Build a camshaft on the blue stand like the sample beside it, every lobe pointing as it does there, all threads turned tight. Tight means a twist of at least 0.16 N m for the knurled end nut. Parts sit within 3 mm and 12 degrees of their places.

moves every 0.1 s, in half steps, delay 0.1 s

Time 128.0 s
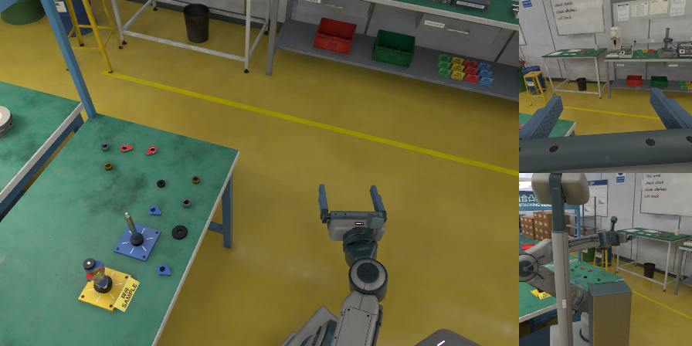C552 R559677376499506600600500501110e527687238

hold
B501500498
B502500493
B504500484
B506500475
B508500467
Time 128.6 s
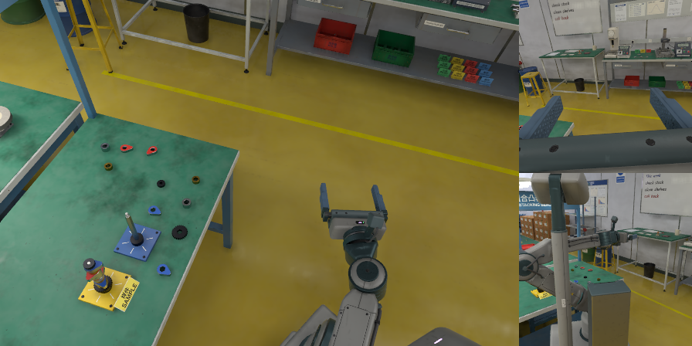C552 R561677377503506600600500497110e524687240

B510500460
R502500501 B512499453
B513499447
B515499441
B516499436
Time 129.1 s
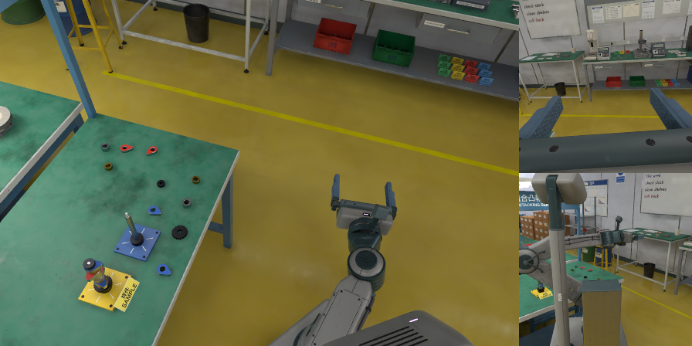C552 R571677382520506598598500480110e512687254

B518499430
B519499425
R502500500 B521498421
B521498417
B522498415
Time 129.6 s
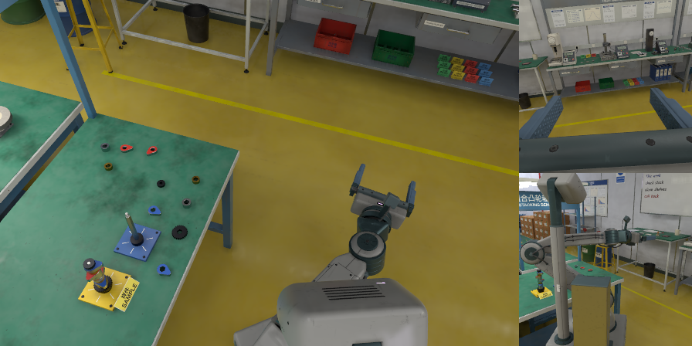C552 R589677387545506589589500455110e497687279

B522498414
B523498412
B522498411
B522498412
B522498413
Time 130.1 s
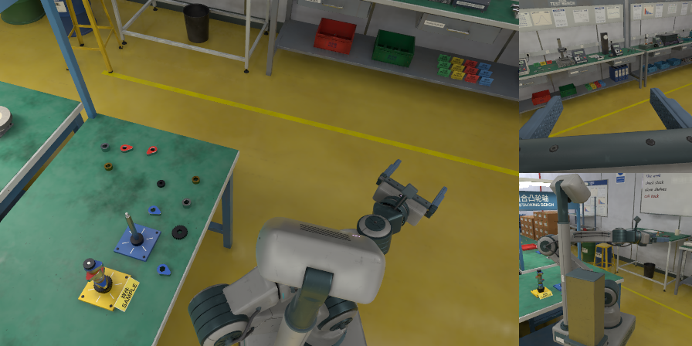C552 R610677386570506571571500429110e488687312

B522498415
B522498417
B521498420
B520498424
B518498428
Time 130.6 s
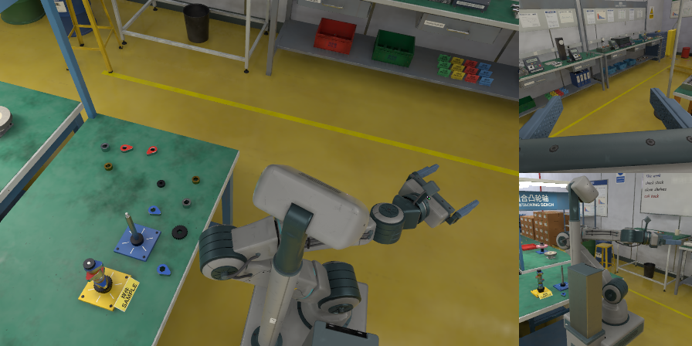C552 R626677380587506549549500413110e489687338

B517498434
B516498439
R500500500 B514499445
B512499452
B510499458
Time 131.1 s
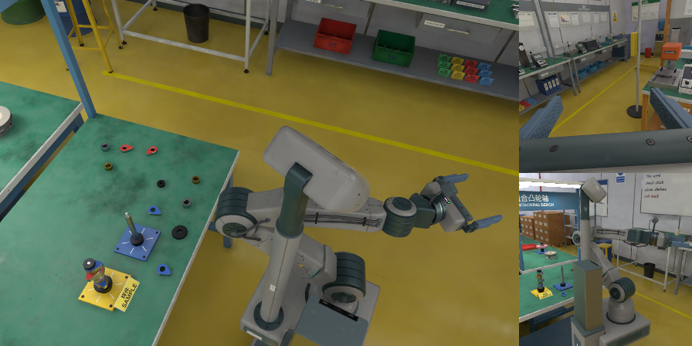C552 R639677372596506529529500404110e496687363

B509499465
B507499472
R500500500 B505499480
B503499488
hold
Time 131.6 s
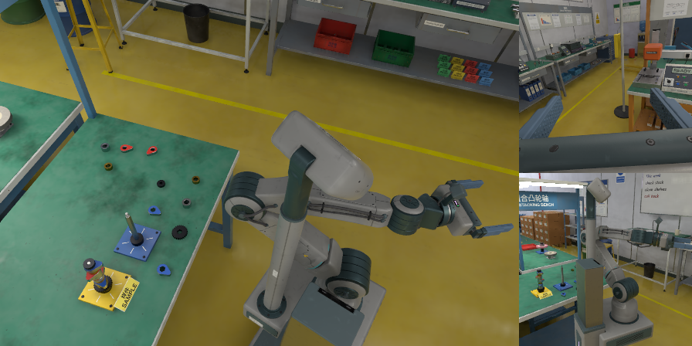C552 R644677367598506519519500402110e502687374

R500500500 B501499503
B503499510
B505499518
B507499526
R499500502 B508499534
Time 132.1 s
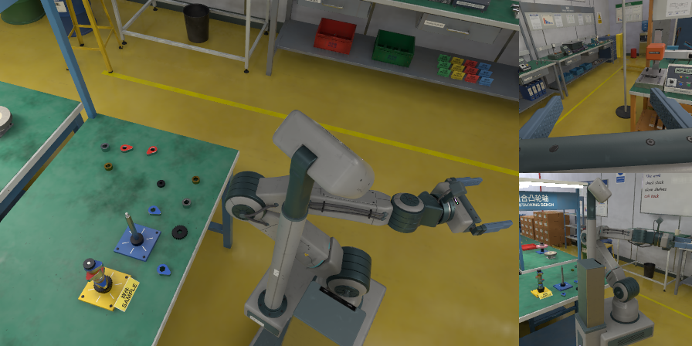C552 R644677372597506522522500402110e502687374

B510500540
B512500547
R501500501 B515500553
B516500560
B517500566
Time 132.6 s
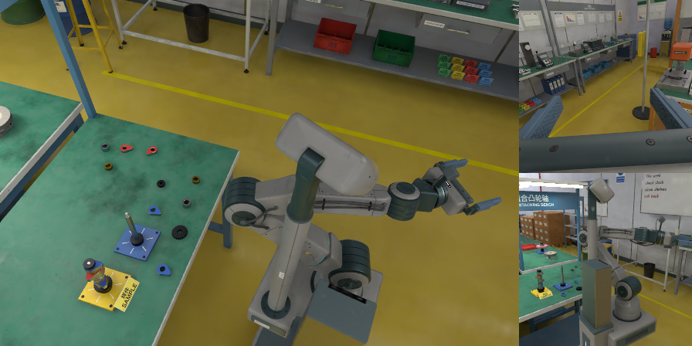C552 R641677389593506537537500407110e501687369

B519501573
B520501578
B521501583
B522501586
B524502590
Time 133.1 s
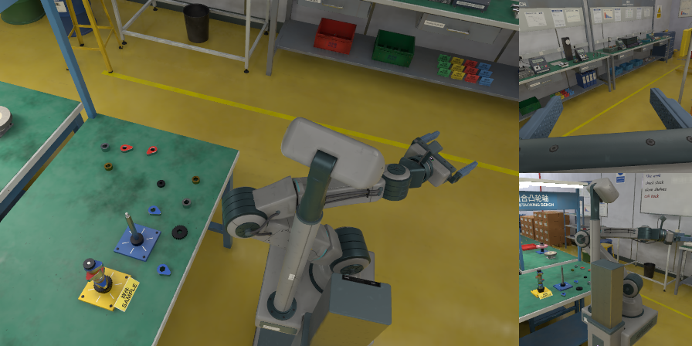C552 R632677415581506558559500419110e500687361

B525502594
B525502597
B525503597
B525503599
B526503598
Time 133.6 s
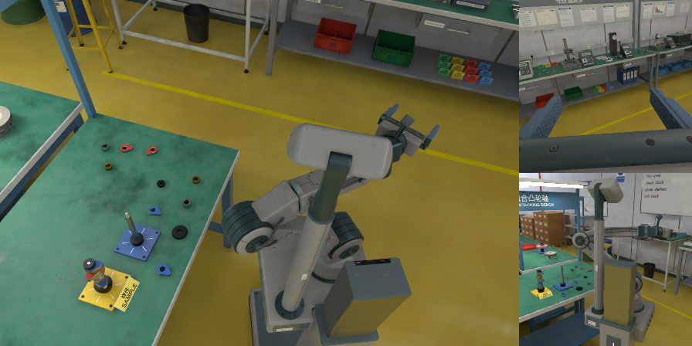C552 R611677444559506581581500441110e503687351

R498500500 B526503597
B526503596
B526503595
B525503592
B525503590
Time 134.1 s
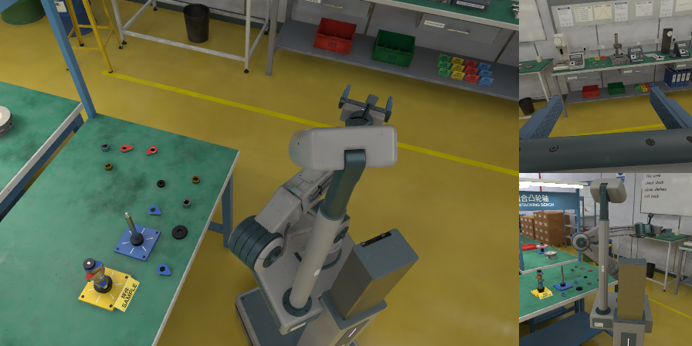C552 R581677465530506595595500470110e508687343

B524503587
B523503582
B521503578
B520503573
R502500501 B519503567
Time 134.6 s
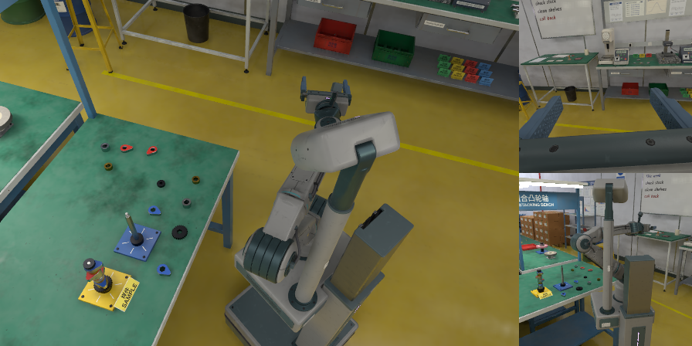C552 R550677474501506600600500499110e516687336

B518502561
B517502556
B515502551
B513502546
B511502539
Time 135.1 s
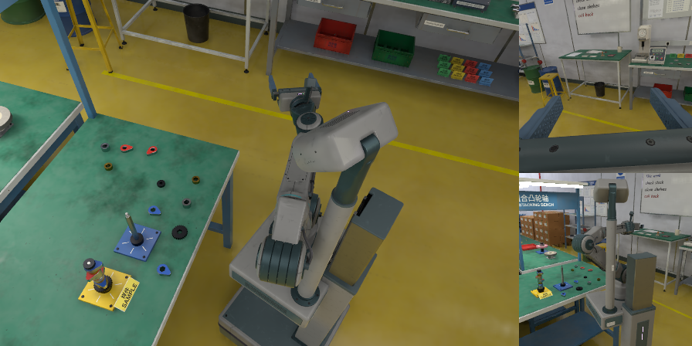C552 R528677476481506598598500519110e521687334

B510502534
B508502527
B506501521
R503500500 B503501514
B502501508
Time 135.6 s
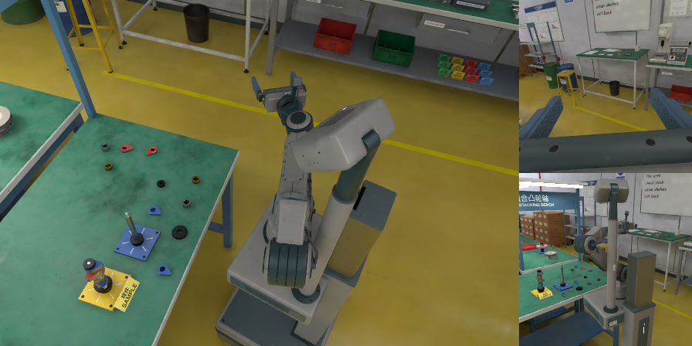C552 R518677475472506596596500528110e524687333

hold
hold
hold
B500500500
R499500501
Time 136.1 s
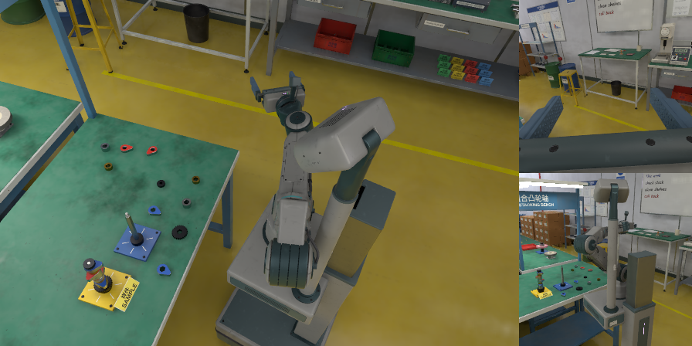C552 R517677475472506596596500528110e524687333

R492502503499496496500
R482508505497488492500e503486511
R470514507494480486500e503478520
R459518510491474480500e505468527
R449522509490466476500e508460535
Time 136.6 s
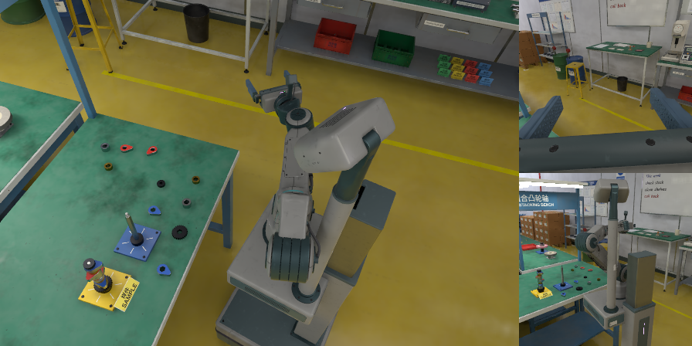C552 R512679476461513591591492540110e525683337

R441528504490458473500e511452544
R435534498491448472500e513448552
R433536491493440470500e515444562
R436538483491434472500e515444571
R439536471493430473500e515442579
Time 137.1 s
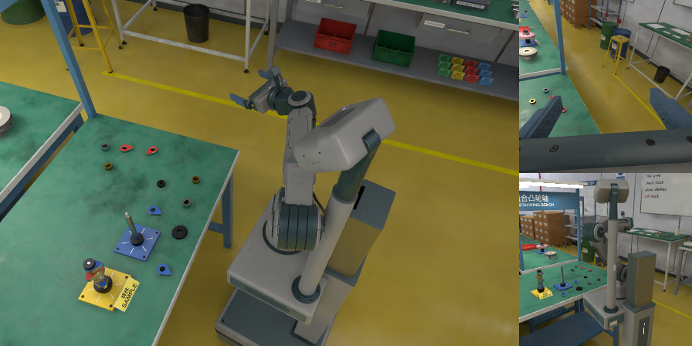C552 R495688475431533564559476577110e528670351

R447532460495424479500e517444586
R458528451497418486500e518446593
R470524445496416493500e520450603
R462526441491414494500e524454607
R440538436487416490500
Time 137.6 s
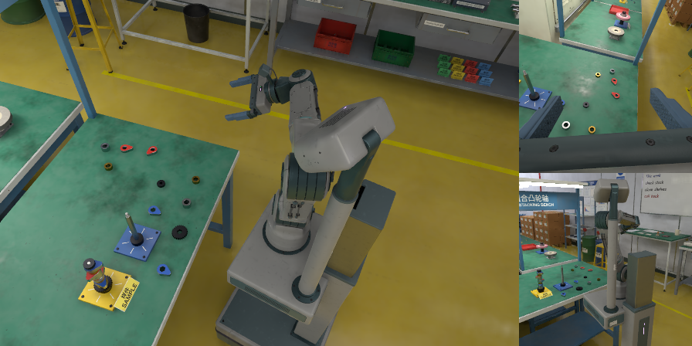C552 R486695464411545511499475597110e531659369

R407560429486424483500
R387574418488434478500
R387574404493442476500
R402566397495446479500
R421558395497450483500
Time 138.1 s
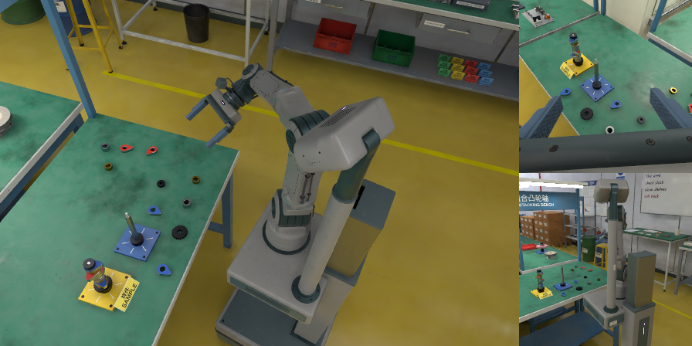C552 R459712441434558451436492576110e536652396

R436550399498456487500
R451542407500462489500
R465532418500468492500
R476524435500476494500
R485516455500484497500
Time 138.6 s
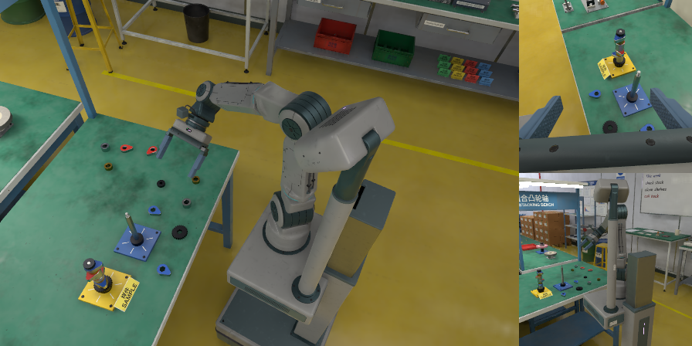C552 R447722419459562433414499551110e532651406

R493508473501492499500
hold
R500500500500500500500
hold
R499500501
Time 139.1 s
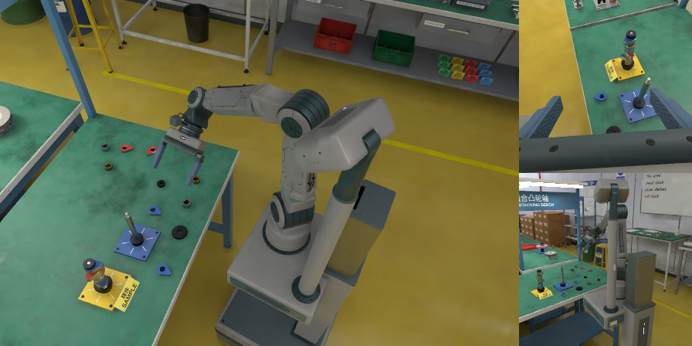C552 R446723416463563432412500548110e532651407

R500504500500500500472
R501524499
R500548500
R500570500
R500588500
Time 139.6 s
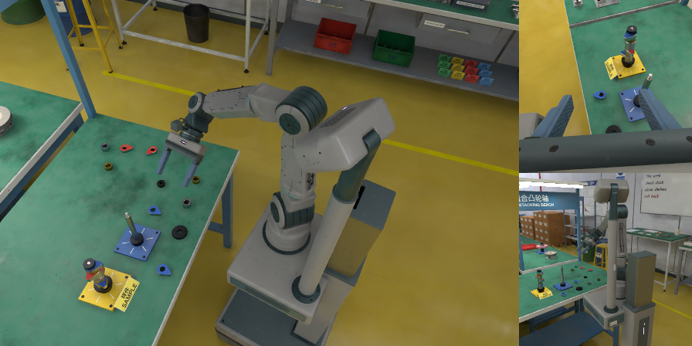C552 R446730415463563432412500548082e531651410

R501600499
R501604499
R501604501
R501604501
R500604500
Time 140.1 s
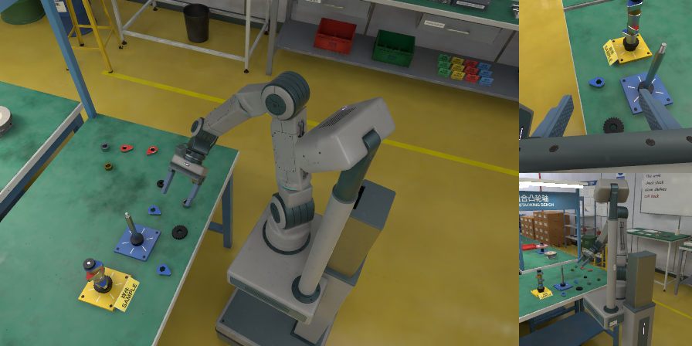C552 R446758416462562431412500548082e521656432

R501604499
R503600500
R501592501501500499500
R500580500
R500566500
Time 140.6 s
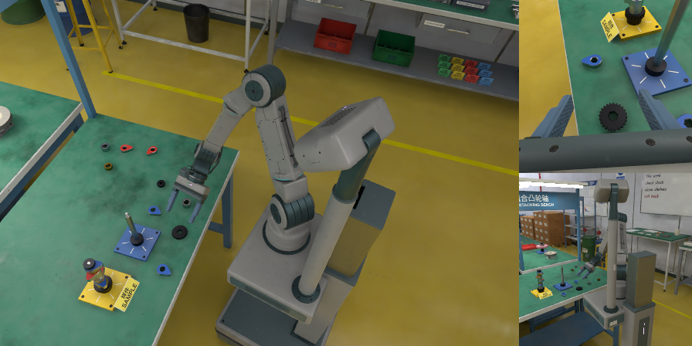C552 R446783416463562431412500548082e509669454

R501550499
R501534501
R500518500
hold
hold
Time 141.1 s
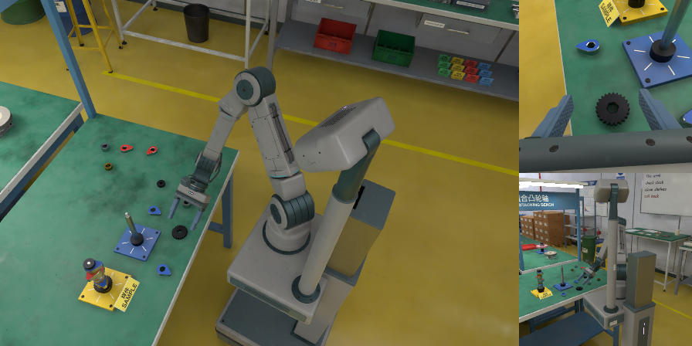C552 R446791416463563432412500548082e505675461

hold
R494518497
R489536495
R484548493
R487546493500498500500
R491538492
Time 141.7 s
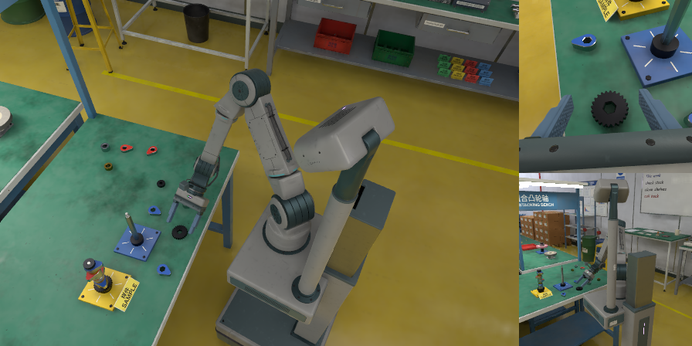C552 R444798415463563432412500548082e500683467

R493528493
R496516496
R501508499500500500460
R501504501500500500460
R500502500500500500460
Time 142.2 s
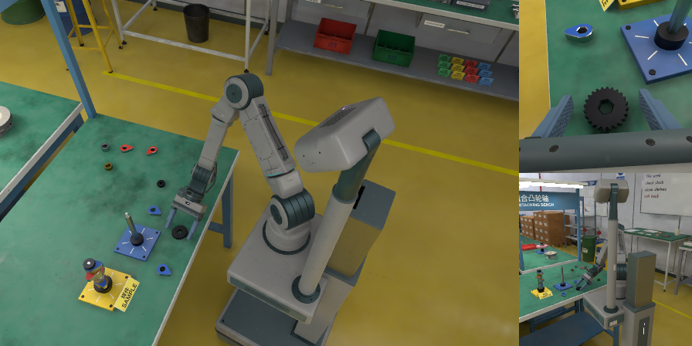C552 R443804413463563431412500547062e497688470

R500502500500500500460
R500502500500500500490
R500502500500500500490
R500502500500500500490
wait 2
R500482500
R497460500500502500500
R493434499500504500500
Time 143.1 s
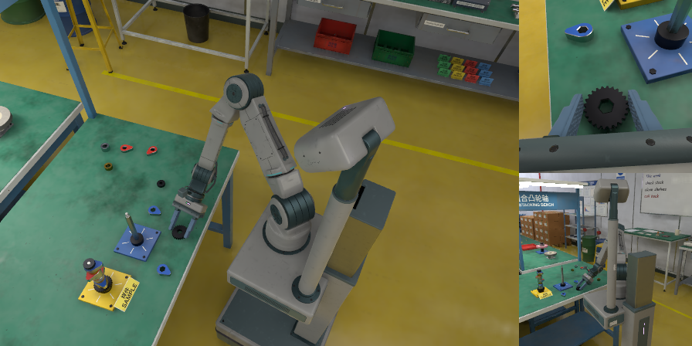C552 R443802414463563431412500547055e499684467

R484416499500508500500
R470406499500514500500
R458406498500522500500
R446410498500528500500
R439412499500532500500
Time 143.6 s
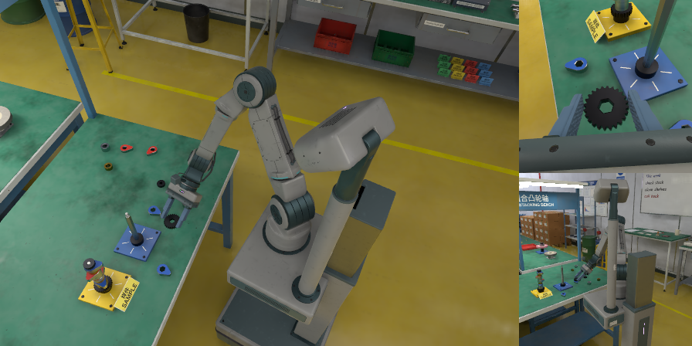C552 R436780413455563437419500558055e508666449

R439416499500532500500
R442422499499530501500
R450434499499526501500
R459446499500522500500
R469458500500518500500
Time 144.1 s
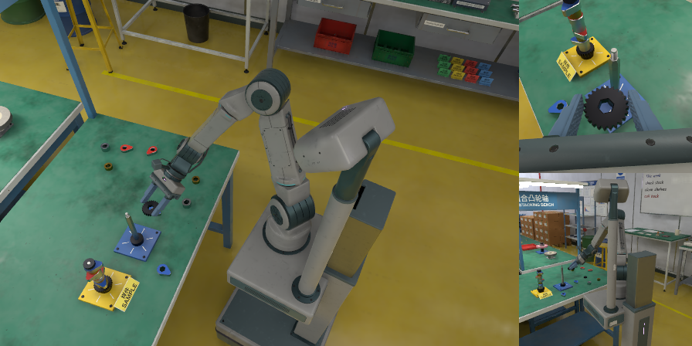C552 R422761413440563450436500577055e514658433

R477468500500512500500
R489482503500506500500
hold
hold
hold
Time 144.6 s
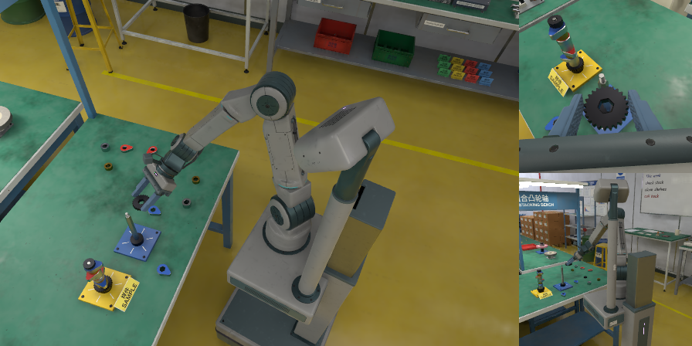C552 R418755413437563455442500581055e516656429

R486498486
R468496472
R456496462
R457498464
R468506472
